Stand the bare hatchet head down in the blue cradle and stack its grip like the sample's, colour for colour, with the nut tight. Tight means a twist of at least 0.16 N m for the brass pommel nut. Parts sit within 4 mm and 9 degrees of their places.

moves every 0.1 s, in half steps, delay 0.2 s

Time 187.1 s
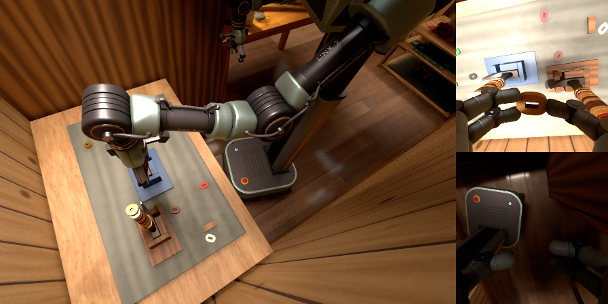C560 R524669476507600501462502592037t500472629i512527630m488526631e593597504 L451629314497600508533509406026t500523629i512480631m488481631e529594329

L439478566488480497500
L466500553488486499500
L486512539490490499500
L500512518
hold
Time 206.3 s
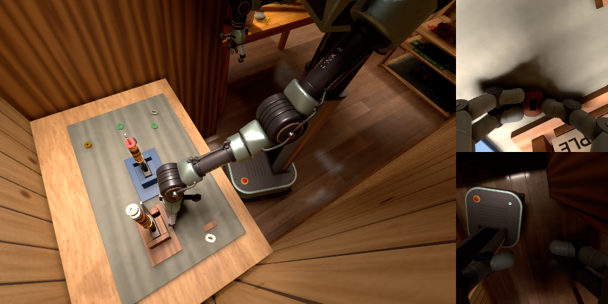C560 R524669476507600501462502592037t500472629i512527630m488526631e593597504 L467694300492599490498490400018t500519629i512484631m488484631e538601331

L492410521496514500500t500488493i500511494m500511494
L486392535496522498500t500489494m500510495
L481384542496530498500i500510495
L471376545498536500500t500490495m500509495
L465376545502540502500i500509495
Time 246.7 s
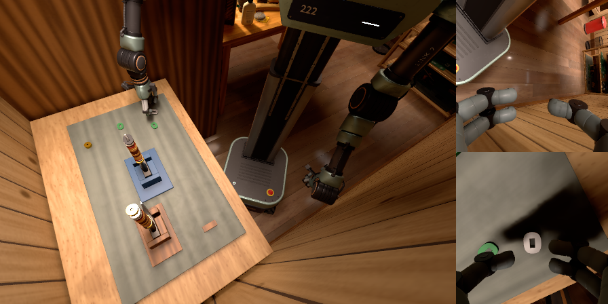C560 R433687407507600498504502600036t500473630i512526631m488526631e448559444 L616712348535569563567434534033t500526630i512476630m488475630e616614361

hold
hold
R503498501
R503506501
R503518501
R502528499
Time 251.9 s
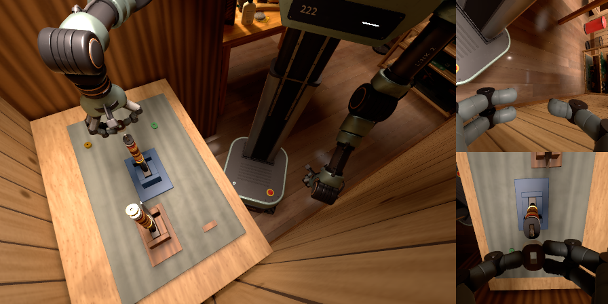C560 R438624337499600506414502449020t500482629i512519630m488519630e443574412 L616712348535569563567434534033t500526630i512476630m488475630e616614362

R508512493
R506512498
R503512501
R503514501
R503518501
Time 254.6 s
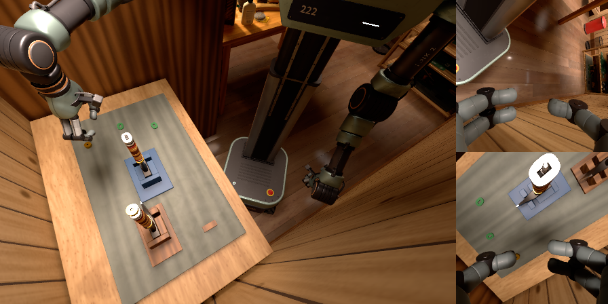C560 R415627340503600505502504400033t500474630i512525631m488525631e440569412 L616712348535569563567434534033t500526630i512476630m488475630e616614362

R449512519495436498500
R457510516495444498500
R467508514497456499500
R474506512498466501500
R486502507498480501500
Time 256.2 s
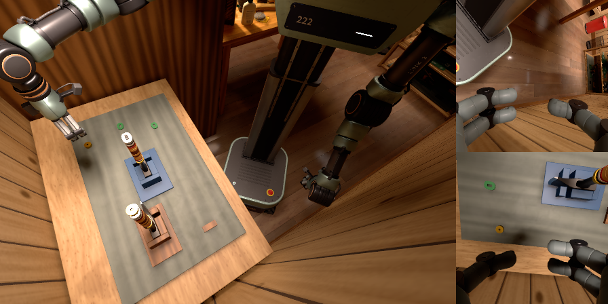C560 R398640345504600502563499423033t500474630i512525631m488525631e440575410 L616720348536569563567434534033t500526630i512476630m488475630e616620361

R503540501e501546497 L503542501e501544502
R503538503e501544497 L503540501e501542502
R503540503e501546497 L501542504e499542498
R503538501e501544497 L501540502e500542500
R503536501e501544497 L500540500e501542502
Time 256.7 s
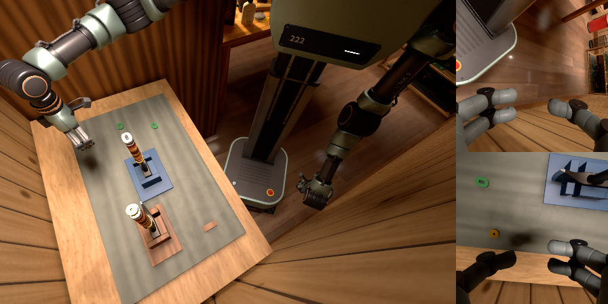C560 R398652345504600502563499423033t500474630i512525631m488525631e440587409 L616732348536569563567434534033t500526630i512476630m488475630e615631359

R503540501e501546497 L502542499e500544500
R503540501e501546497 L503542501e499542498
R503540501e501544497 L503542501e499542498
R503540503e500544500 L501542502e500544500
R503538503e500544500 L500540500e501544502
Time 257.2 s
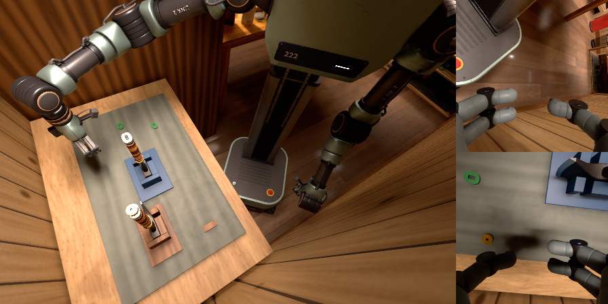C560 R398663344504600502563499423033t500474630i512525631m488525631e440598409 L616743348536569563567434534033t500526630i512476630m488475630e615642359

R503534501e498542501 L501536502e502546512
R503520501e497530499 L503522501e502540518
L503512501e502522512
hold
L501500502
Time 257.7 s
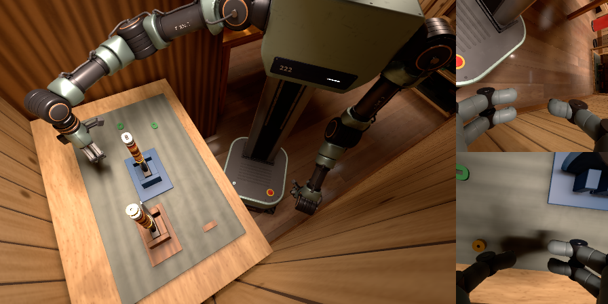C560 R399672344504600502563499423033t500474630i512525631m488525631e440609410 L616752348535569563567434534033t500526630i512476630m488475630e616653361

hold
R503500501
R501500502
R493502509500490500500
R481504518500478500500
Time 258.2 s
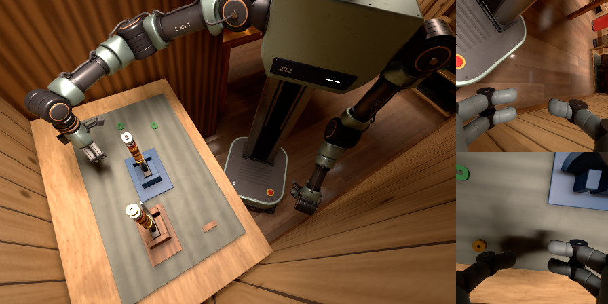C560 R399672345504600502563499423033t500474630i512525631m488525631e440609410 L616752348536569563567434534033t500526630i512476630m488475630e616654362

R468508529498464501500
R458512537498452501500
R449518542499444503500
R446520543499442503500
R448520545497440503500
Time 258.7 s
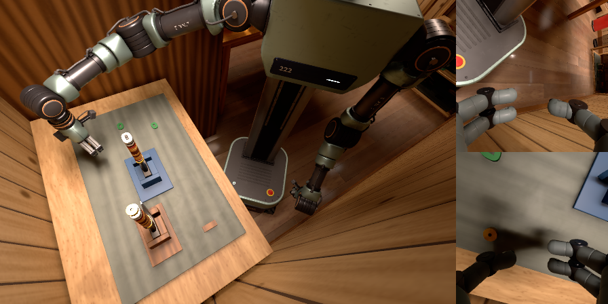C560 R391675351504600502583498444033t500474630i512525631m488525631e439608410 L616752348535569563567434534033t500526630i512476630m488475630e616654362

R458518541496442501500
R466520534497448503500
R474526527497456503500
R485534518497470503500
R495534508499486503500
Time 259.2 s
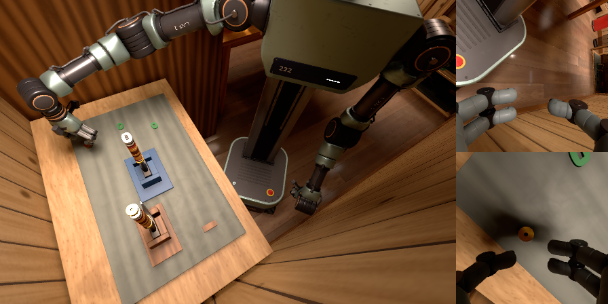C560 R378681361501600501600499490033t500474630i512525631m488525631e439608409 L616752348535569563567434534033t500526630i512476630m488475630e616654362

R500522504501494502500
hold
hold
R503496501
R503498501
R504510500
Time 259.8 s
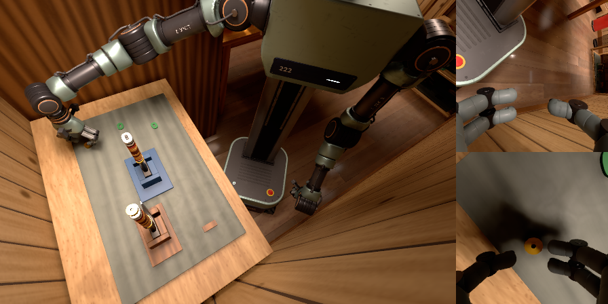C560 R377687362500600500600500500033t500474630i512525631m488525631e441611407 L616752348535569563567434534033t500526630i512476630m488475630e616654362

R504522500498500501500
R504528500
R504526500
R504520500
R504512500
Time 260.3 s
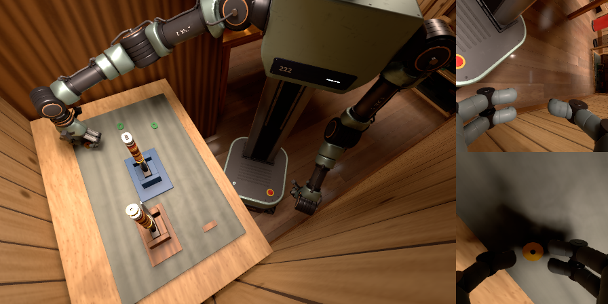C560 R377692362500600500600500500033t500474630i512525631m488525631e442613405 L616752348536569563567434534033t500526630i512476630m488475630e616654362

R501504502
hold
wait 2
Rt500506500i500493500m500492500
Ri500490500m500490500
Ri500495500m500495500
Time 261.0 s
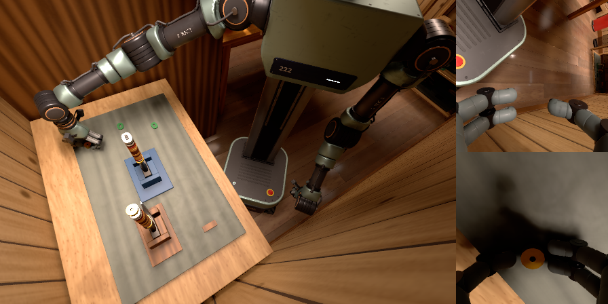C560 R377695362500600500600500500033t500474630i512525631m488525631e442615403 L616752348535569563567434534033t500526630i512476630m488475630e616654362

Rt500503500i500495500m500495500
Ri500497500
Rt500503497i500495498m500495498
Rt500509493i500490494m500491494
Rt500515490i500487492m500487492
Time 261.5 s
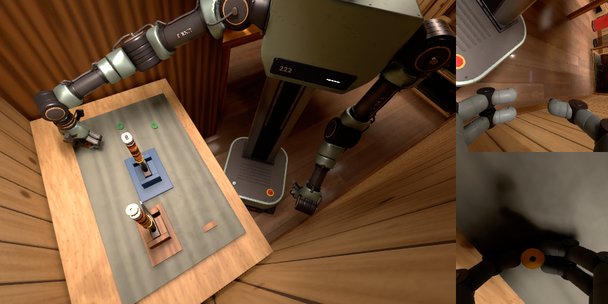C560 R377695362500600500600500500019t500480630i512517631m488516631e442615403 L616752348535569563567434534033t500526630i512476630m488475630e616654362

R503496501t500512493i500489494m500490495
R503492501t500513494i500487495m500489496
R503480501t500512495i500488495
R502462499t500511495m500490496
R509444495500492500500t500510495i500490495m500491496
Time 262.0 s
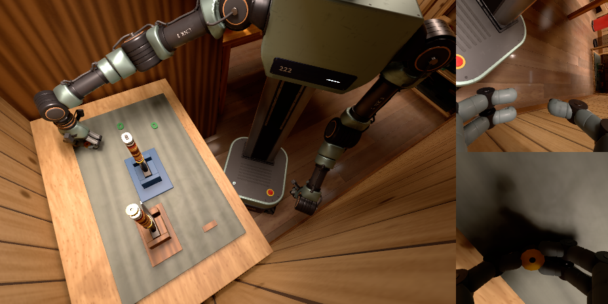C560 R377694362500600500600500500015t500482627i512515629m488513629e442615403 L616752348535569563567434534033t500526630i512476630m488475630e616654362

R525428482503478497500t500508496i500491496m500493497
R544420469507462495500t500507497i500492497m500494497
R563422456508450493500t500506498i500493497
R574430452508446493500m500495498
R581432449504446494500t500506498
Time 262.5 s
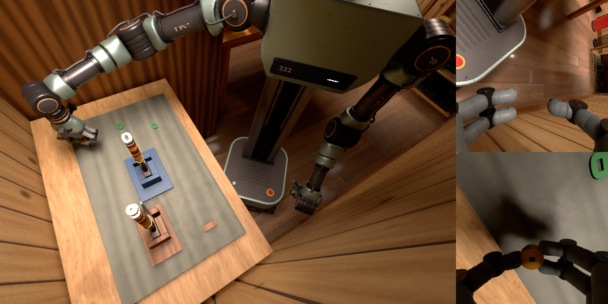C560 R382680358501600502599498515015t500481628i512515630m488513630e440608409 L616752348536569563567434534033t500526630i512476630m488475630e616654362

R584432450503448497500t500505497i500494497m500496498
R587436453501452497500
R584438456501454497500
R577444461500456496500t500505498i500495497
R564454466499462496500
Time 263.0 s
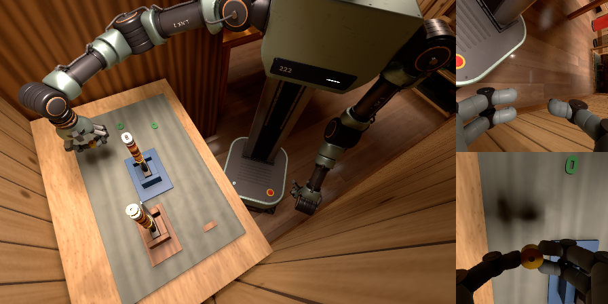C560 R402663345502600508581494558016t500481629i512515630m488513630e438605411 L616752348536569563567434534033t500526630i512476630m488475630e616654362

R552464472497470499500
R536474482500480500500
R521484492500490500500
hold
hold
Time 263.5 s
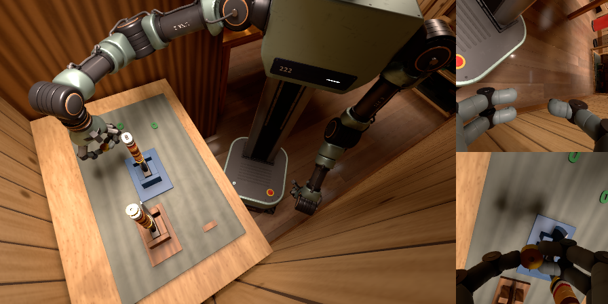C560 R417653337501600508559493580016t500480629i512515630m488513630e439608407 L616752348536569563567434534033t500526630i512476630m488475630e616654362

hold
R503494503 L503496501
R503482503e500486500 L503484501e499484498
R503466501e502468499 L503468501e499466496
R503450501e501456497 L502452499e500454500
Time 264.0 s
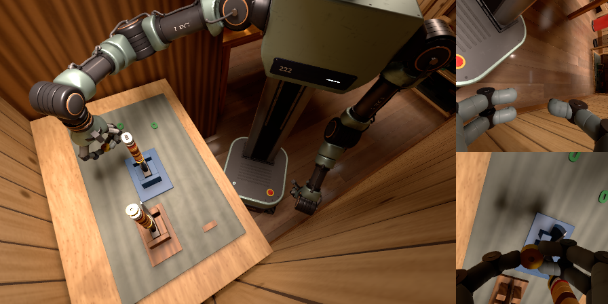C560 R417652336501600508559493581016t500480629i512515630m488513630e439608407 L616752348535569563567434534033t500526630i512476630m488475630e616654362

R503444501e499452498 L503444501e502456510
R503442503e499452498 L501444502e502456510
R503450503e499456498 L501452502e498456501
R503456501e501460497 L501458502e499456496
R502458499e501460497 L502460499e499454492
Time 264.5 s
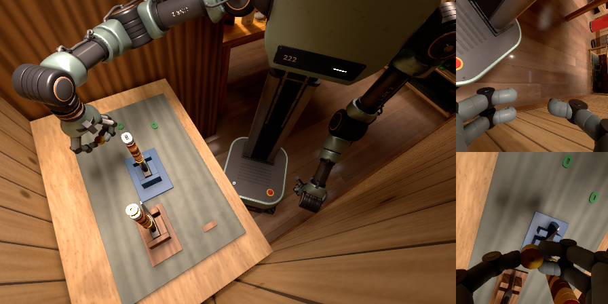C560 R417640336501600508559493581016t500480629i512515630m488513630e439597407 L616740348535569563567434534033t500526630i512476630m488475630e616644364

R503468501e504466499 L502470499e498456482
Le498472484
hold
hold
hold
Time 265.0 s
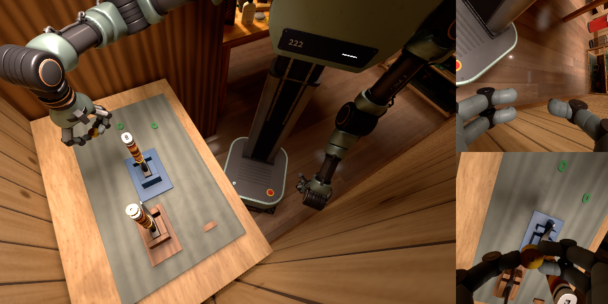C560 R417632336501600508559493581016t500480629i512515630m488513630e439588407 L616732348535569563567434534033t500526630i512476630m488475630e615633361

hold
R516482498497496499500
R533466490496490500500
R549450484491484499500
R563442481487482499500
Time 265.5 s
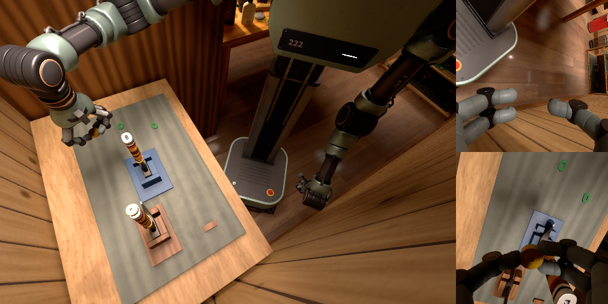C560 R418631336501600508558493581016t500480629i512515630m488513630e439587407 L616732348536569563567434534033t500526630i512476630m488475630e616634361

R573450484485480499500
R581464487485478501500
R575482496494478500500
R565498504502482499500
R544512505504488500500
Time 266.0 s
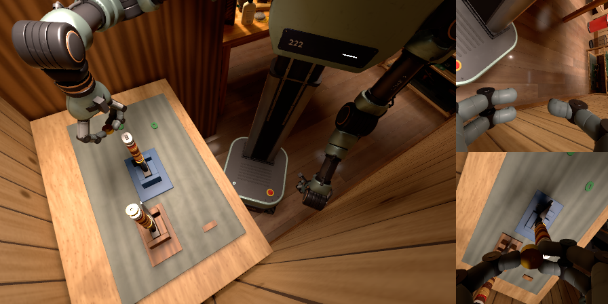C560 R434620331500600497544502590016t500480629i512515630m488513630e436579410 L616732348536569563567434534033t500526630i512476630m488475630e616634361

R523518504504492500500
R508512505
hold
hold
hold
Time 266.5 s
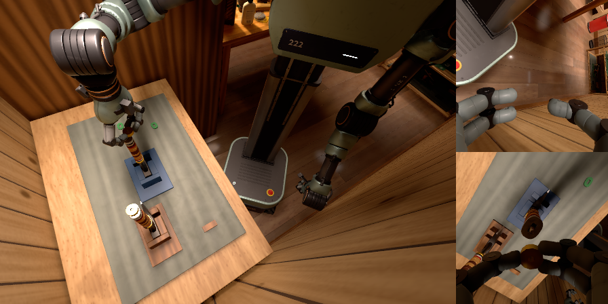C560 R444623332500600499534500594016t500480629i512515630m488513630e439587408 L616732348535569563567434534033t500526630i512476630m488475630e616634361

R493502505503500501500
R484508508
R483512511
R484512510
R492508507
